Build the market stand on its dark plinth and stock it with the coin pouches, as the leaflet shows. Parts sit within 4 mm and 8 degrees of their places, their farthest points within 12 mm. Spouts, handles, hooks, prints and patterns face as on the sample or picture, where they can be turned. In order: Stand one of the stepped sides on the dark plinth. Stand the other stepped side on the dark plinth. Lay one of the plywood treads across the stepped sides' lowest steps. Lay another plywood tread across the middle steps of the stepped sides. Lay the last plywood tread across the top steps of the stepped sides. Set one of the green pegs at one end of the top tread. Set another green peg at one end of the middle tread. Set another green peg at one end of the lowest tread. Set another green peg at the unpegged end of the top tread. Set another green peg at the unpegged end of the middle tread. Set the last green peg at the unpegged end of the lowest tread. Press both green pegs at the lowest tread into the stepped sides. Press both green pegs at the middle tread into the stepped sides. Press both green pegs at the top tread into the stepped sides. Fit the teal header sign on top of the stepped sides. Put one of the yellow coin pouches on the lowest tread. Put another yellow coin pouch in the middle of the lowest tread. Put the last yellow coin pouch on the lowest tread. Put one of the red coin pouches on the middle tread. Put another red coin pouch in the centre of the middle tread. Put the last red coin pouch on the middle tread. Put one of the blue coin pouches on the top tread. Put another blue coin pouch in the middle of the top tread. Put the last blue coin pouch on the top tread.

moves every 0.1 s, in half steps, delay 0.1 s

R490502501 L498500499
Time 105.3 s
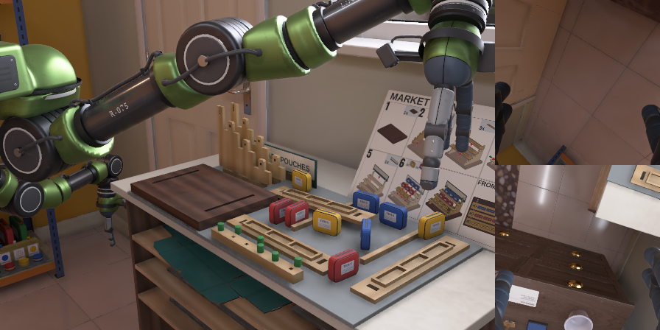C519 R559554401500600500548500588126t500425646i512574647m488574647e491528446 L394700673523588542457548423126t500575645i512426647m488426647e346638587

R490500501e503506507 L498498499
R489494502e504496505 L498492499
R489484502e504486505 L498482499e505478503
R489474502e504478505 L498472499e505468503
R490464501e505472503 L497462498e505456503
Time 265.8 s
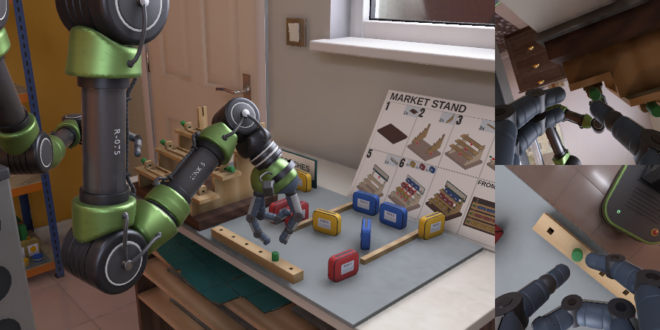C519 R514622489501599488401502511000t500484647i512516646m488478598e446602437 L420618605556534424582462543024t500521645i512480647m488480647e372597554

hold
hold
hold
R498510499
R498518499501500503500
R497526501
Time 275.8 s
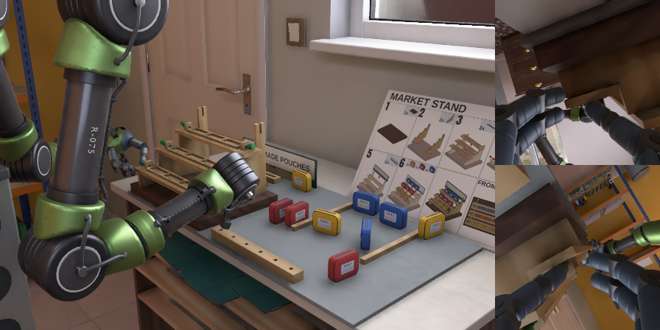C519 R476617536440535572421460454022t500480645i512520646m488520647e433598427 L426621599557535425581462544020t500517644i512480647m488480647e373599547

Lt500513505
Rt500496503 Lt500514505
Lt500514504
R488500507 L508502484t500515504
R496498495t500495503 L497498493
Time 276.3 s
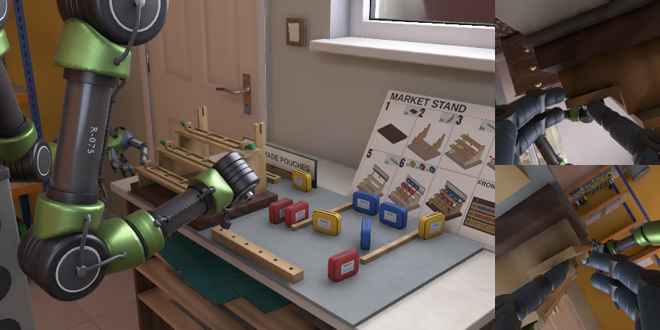C519 R476617535440535572421460454023t500480645i512520646m488520647e433598427 L426621599557535426581462544021t500518645i512480647m488480647e373599547

R507494483 L487494508t500516504
R524484482 L491482528
R544472491 L503468550502502501500
R570458510t500501499 L525454564t500494499
R584446529t500503498 L544446567t500489497
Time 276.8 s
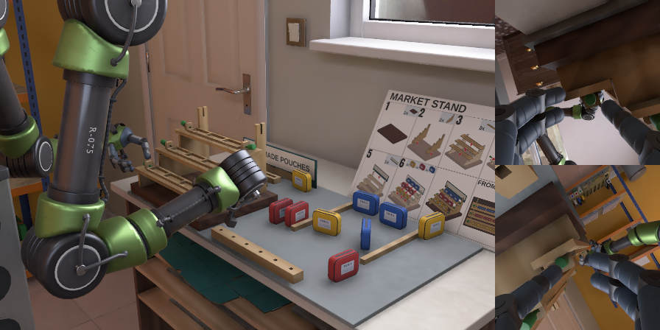C519 R481614534439534571422459452027t500476648i512520646m488520647e435600432 L425618605556535425582462543036t500533649i512480647m488480647e373597554

R575448542 L556448553t500489497
R554456545 L555454536500500500500
R525472538 L543470511t500497499
R502486530 L533484493
R488496521 L523496484
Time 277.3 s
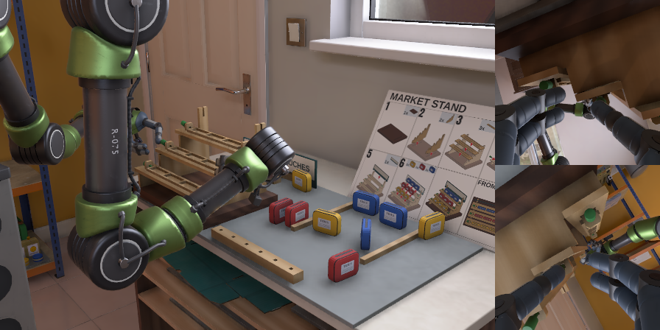C519 R491607542438534571422459452024t500479646i512520646m488520647e446603442 L435610612555535424582462543025t500522646i512480647m488480647e377594561

R485502516 L518502480
R485504516 L515506481
R483506518 L517508478
R483506518 L517508478t500503502
R482504517 L517506478t500505502
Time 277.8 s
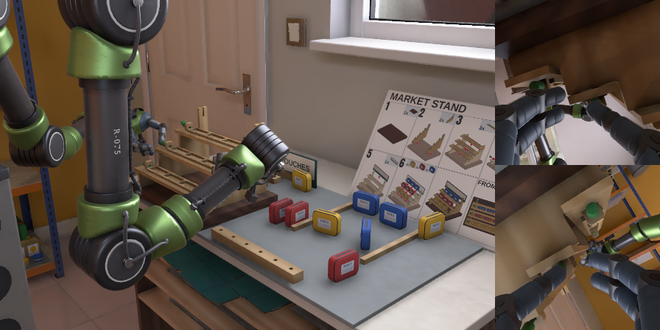C519 R489607545439534571422459452023t500480645i512520646m488520647e447603441 L438611610556535425582462543021t500518644i512480647m488480647e377594559

Rt500498501 L513504480
Rt500497501 Lt500507503
Lt500509504
Rt500496502 Lt500511504
Lt500512504
R490500508t500495503 Lt500513504
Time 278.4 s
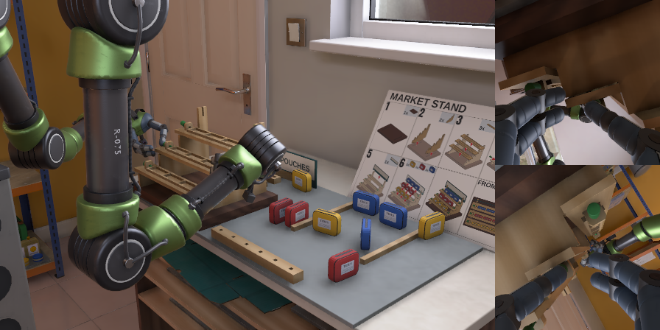C519 R488608546440535572421459453022t500481644i512520646m488520647e447603441 L439611609557535425581462544019t500516643i512480647m488480647e377595558

R491500506 L507502486t500514505
R498498496t500494503 L496500495t500515505
R508494481 L486496510t500516505
R527482482 L492482531t500515504
R545470489 L505466551498504499500t500510502
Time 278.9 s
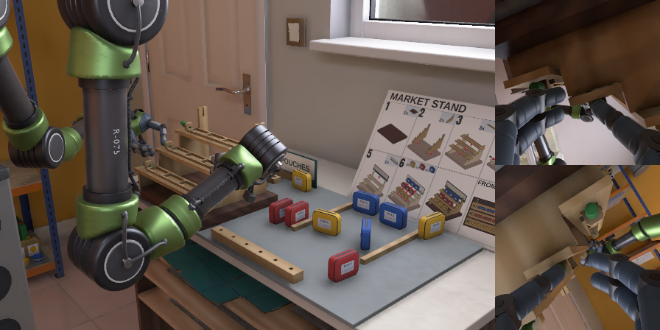C519 R489607544439534571422459453027t500476647i512520646m488520647e447603441 L437611610556535425582462543032t500529648i512480647m488480647e377594560

R567454511t500500499 L529450565t500496499
R580444531t500503499 L549440568500502500500t500491498
R572446543 L559444556t500490497
R554456545t500503499 L558456539502498501500
R525472538 L546474514
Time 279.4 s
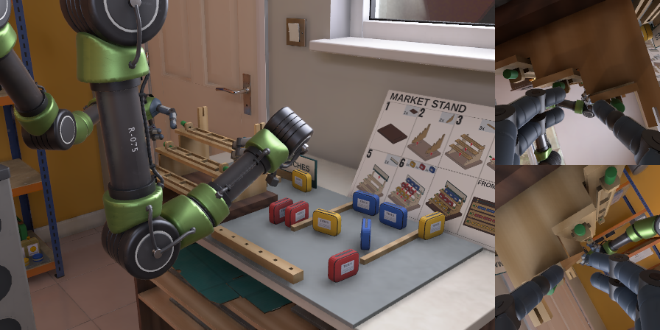C519 R501598549438534571422459452025t500478646i512520646m488520647e457604450 L445602622555534424582462542026t500523646i512480647m488480647e381587571

R503486528 L533488493
R488498521 L519498482
R486502517 L513504477
R485504516 L512508479
R483506518 L513510477
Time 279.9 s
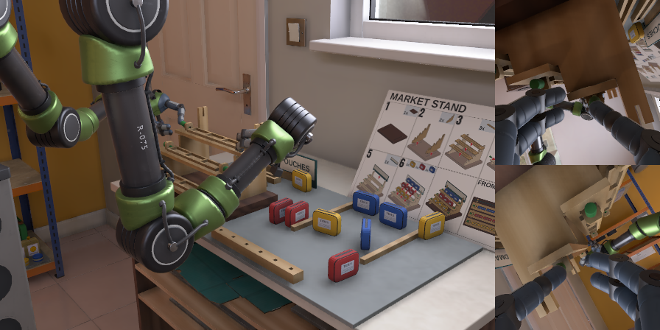C519 R502596554439534571422459452022t500481644i512520646m488520647e462603454 L450600621556534425582462543022t500519644i512480647m488480647e383587572

R483508518t500497501 L515510477
R482508520t500497502 L515508477t500504502
Rt500496502 L510506481t500505502
L508504484t500505503
Rt500495502 Lt500507503
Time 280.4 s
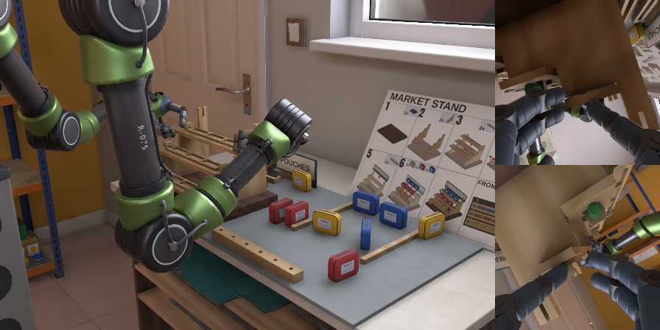C519 R501598556439535572422459453022t500481644i512520646m488520647e462603454 L452601620557534425581462544021t500517644i512480647m488480647e384588570

Rt500495503
R487500508t500495503 Lt500508504
Rt500494503 Lt500509504
R488500507t500499502i500497500m500496500 L505502484t500510504
R497498493t500502500i500497499m500495499 L495498497
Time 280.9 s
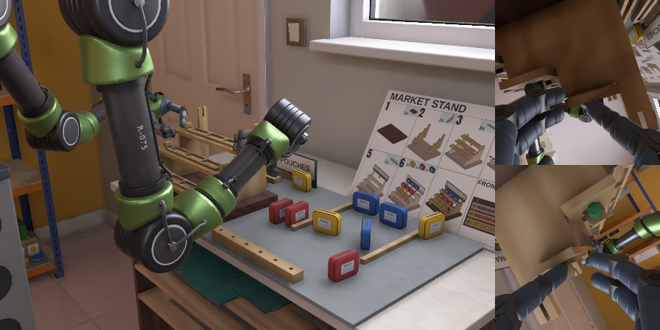C519 R501597556440535572421459454021t500481645i512520646m488520647e461603454 L452601620557534425581462544021t500518645i512480647m488480647e384588570

R510492478t500511496i500491497m500489496 L480492516500502500500t500510504
R529472478497494498500t500520492i500485495m500484494 L460482546501484496500t500510503
R550450490491494489500t500517493m500487495 L442474577499464490500t500503501
R562424529483490479500t500493504i500504503m500506503 L439472585498454489500t500496498
R564408573474486471500t500486506i500509504 L447476577496456488500t500494498
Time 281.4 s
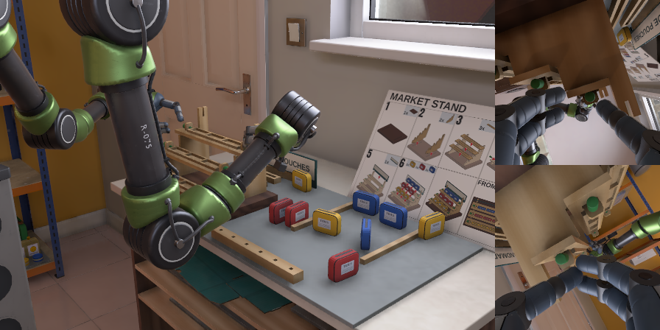C519 R506593554439538569422460452000t500497639i512506642m488506642e464603456 L446599627565532431575460552031t500528648i512480647m488480647e381587571

R560410616466484461500 L466484552
R551424644463482454500 L481490528499484494500t500497499
R539454662462480449500
R526486671463478444500i500501500m500501500
R516522669465478444500
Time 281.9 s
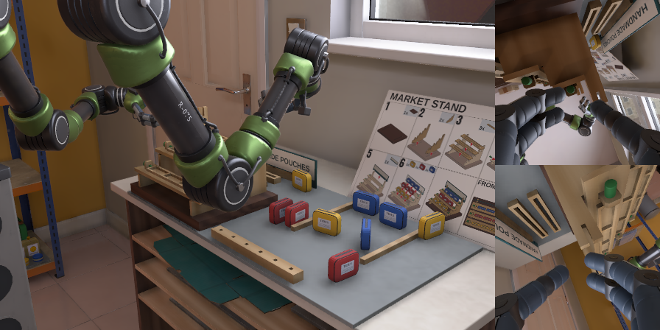C519 R518581582448571547418473450016t500483645i512516647m488516647e489587491 L441596636577528442564458564025t500522646i512480647m488480647e376588571

R510552662468478443500 L498498496
R509580650471480445500
R510602638475482447500
R511618622480484451500
R511626603482486455500
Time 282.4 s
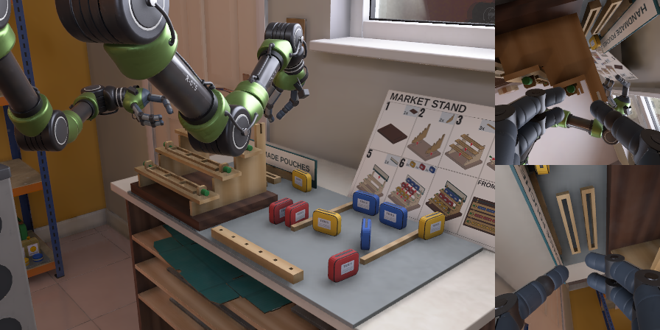C519 R521595611472593524419490442017t500482645i512516646m488517647e487571514 L441596636577528442564458564025t500522646i512480647m488480647e376588571

R510614576488488463500
R507594548492492473500
R505562522
R503536507498498492500
R501516498
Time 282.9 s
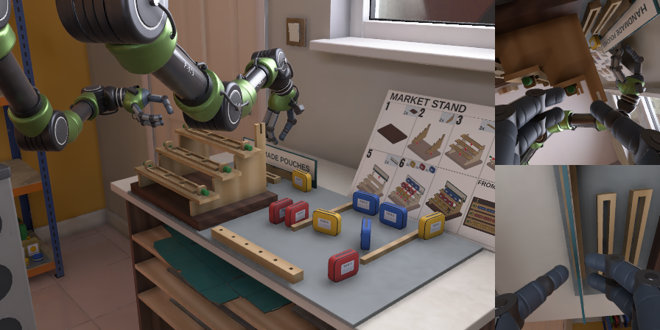C519 R523612622486598517422500438017t500482645i512516646m488517647e484564521 L441596636577528442564458564025t500522646i512480647m488480647e376588571

hold
hold
hold
hold
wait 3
R501498496
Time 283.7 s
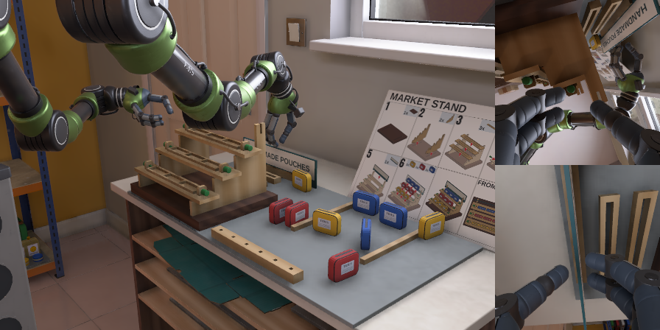C519 R523613622487598516422500438017t500482645i512516646m488517647e484564521 L441596636577528442564458564025t500522646i512480647m488480647e376588571

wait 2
R501516496
R501536496
R501556496
R501564496
R501564496
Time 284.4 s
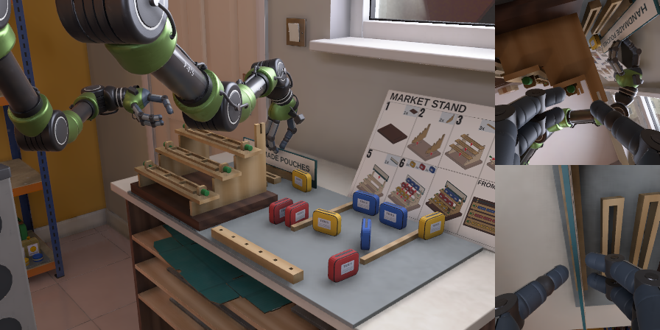C519 R523619622487598516422500438017t500482645i512516646m488517647e484564521 L441596636577528442564458564025t500522646i512480647m488480647e376588571

R501558496500500500500
R501540496
hold
hold
hold
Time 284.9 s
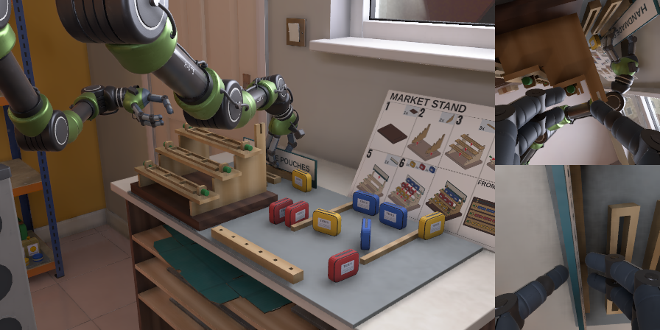C519 R523628622487598516422500438017t500482645i512516646m488517647e484563521 L441596636577528442564458564025t500522646i512480647m488480647e376588571

hold
Rt500503500i500496500m500495500
R498500496t500504500i500495500
Rt500504500m500495500
Rt500504500i500495500m500494500
Rt500504500i500495500m500494500
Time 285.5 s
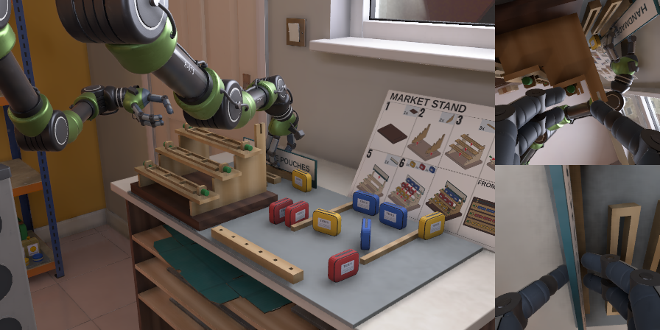C519 R523629622487598516422500438009t500486645i512512647m488512647e484563521 L441596636577528442564458564025t500522646i512480647m488480647e376588571

Rt500504500i500495500m500494500
Rt500504500i500495500m500495499
Rt500501500i500499500m500498499
Rt500510495i500492496m500490495
R502494497t500521488i500484491m500482491
R502476497t500527482i500478487m500477487
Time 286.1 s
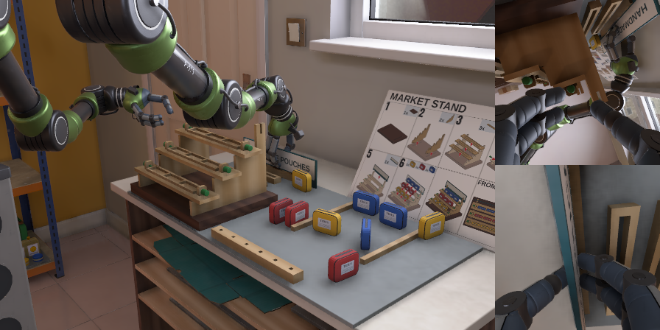C519 R523629622487598516422500438000t500490645i512507646m488507647e484563521 L441596636577528442564458564025t500522646i512480647m488480647e376588571

R502454497i500479488
R499434497t500525484m500477487
R492418497t500525485
R474392492499500497500
R450366481497498498500
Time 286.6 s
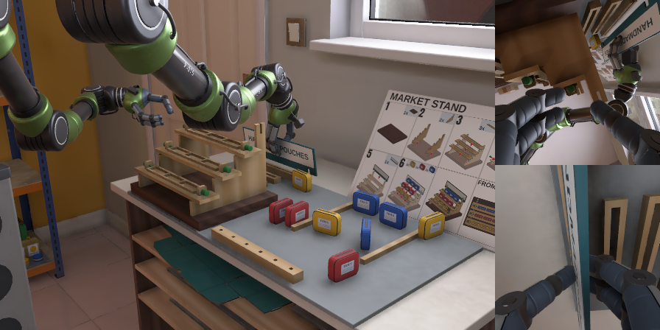C519 R522619622487598516422500438000t500492643i512507646m488507646e484564521 L441596636577528442564458564025t500522646i512480647m488480647e376588571

R430348468496498499500
R415342454493498503500
R405348437493500507500
R400358420492500512500
R394374404490500515500
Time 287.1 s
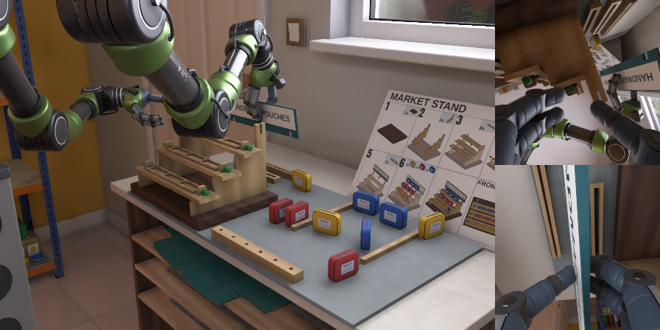C519 R508590615487598514422498437000t500492643i512507646m488507646e478568520 L441596636577528442564458564025t500522646i512480647m488480647e376588571

R395396395489498517500
R410436405490498515500
R432472424492498512500
R460494452
hold
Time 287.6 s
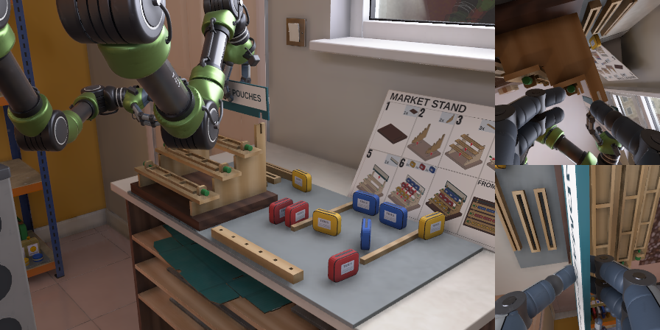C519 R490575598478597509423488437000t500492643i512507646m488507646e473573517 L441596636577528442564458564025t500522646i512480647m488480647e376588571

hold
R499500494
Rt500524486i500478488m500476487
hold
R501500496499500502500
R503510499496498507500
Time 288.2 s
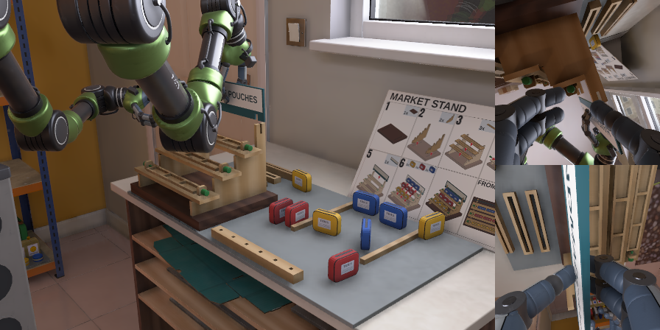C519 R489576596477597507423487437000t500492643i512507646m488506646e472574516 L441596636577528442564458564025t500522646i512480647m488480647e376588571

R506518502494496513500
R508518498
R510512492
R512504486
R512502482
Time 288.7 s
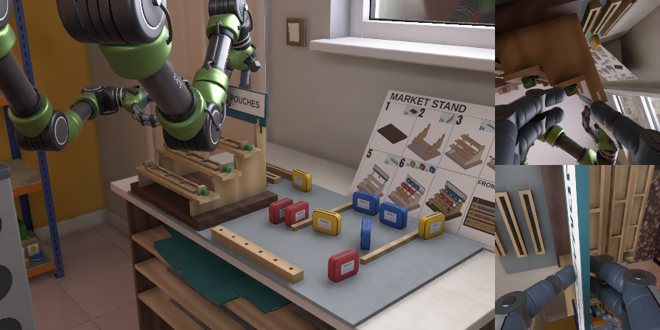C519 R490578596471596504426481436000t500492643i512507646m488506646e474574516 L441596636577528442564458564025t500522646i512480647m488480647e376588571

R511502483
R510502485
R509500487
R509500487
R504502491
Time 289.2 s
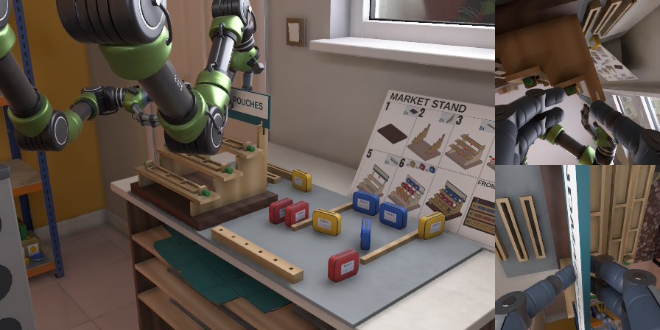C519 R492579594471596504425481436000t500492643i512507646m488506646e475575515 L441596636577528442564458564025t500522646i512480647m488480647e376588571

R502506494
R496512502
R494516508
R491516513
R490514515
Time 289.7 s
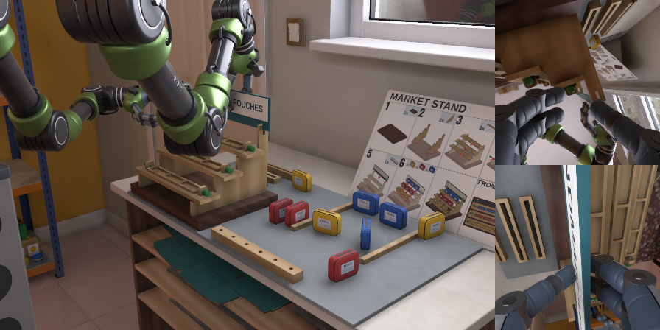C519 R491581595471596504425480436000t500492643i512507646m488507646e475575514 L441596636577528442564458564025t500522646i512480647m488480647e376588571

R493510514
R499506509t500523487m500476486
R504506505
R507508504
R509508504
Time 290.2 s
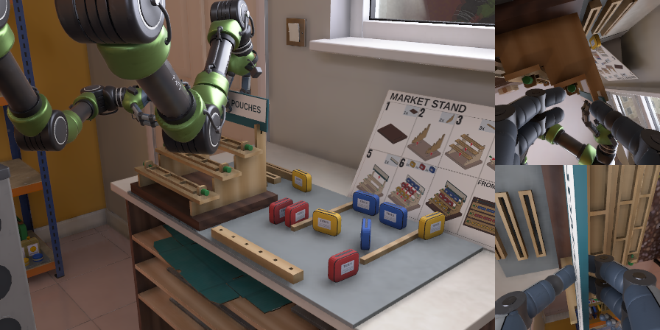C519 R490582597471596504426481436000t500492643i512507646m488506646e474574515 L440596636577528442564457564025t500522646i512480647m488480647e376588571

R508508503
R504508498
R501506496
R499506494
R497506493
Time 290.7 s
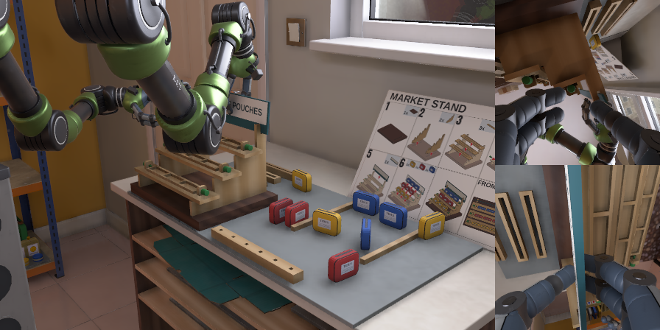C519 R491584598471596504426480436000t500492644i512507646m488506646e474575515 L441596636577528442564458564025t500522646i512480647m488480647e376588571

hold
hold
hold
hold
hold
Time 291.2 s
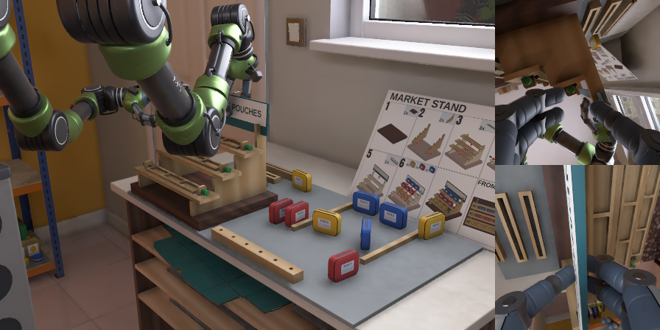C519 R490584597471596504425481436000t500492644i512507646m488506646e474575514 L441596636577528442564458564025t500522646i512480647m488480647e376588571

R499508494506500494500
R496518492510500488500
R496524492
R496522495
R499518497502500497500
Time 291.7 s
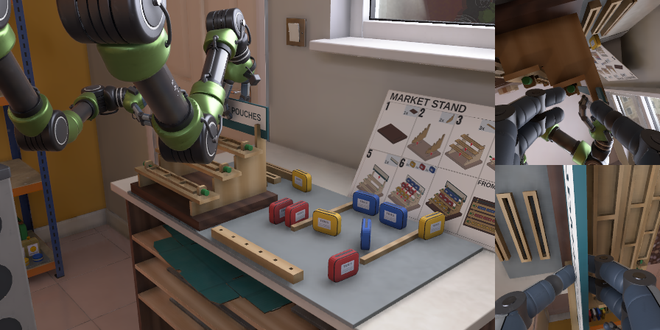C519 R490587597476597508425487435000t500492644i512506646m488506646e472578512 L441596636577528442564458564025t500522646i512480647m488480647e376588571

hold
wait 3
R499502497t500512494i500488494m500487494
R499500497t500499500i500499500m500499500
Rt500498500i500501500m500501500
Rt500498500i500503500m500503500
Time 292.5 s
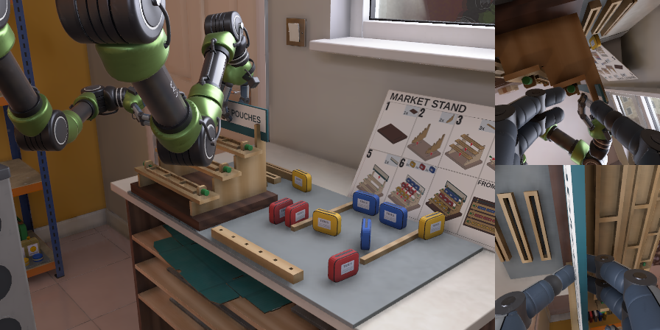C519 R490588597477597509425488435001t500490644i512508646m488508647e472579511 L441596636577528442564458564025t500522646i512480647m488480647e376588571

Rt500497500i500504500m500504500
Rt500492501i500510500m500511500
R501496496t500490501
Rt500494501
Rt500498501i500502501m500502500
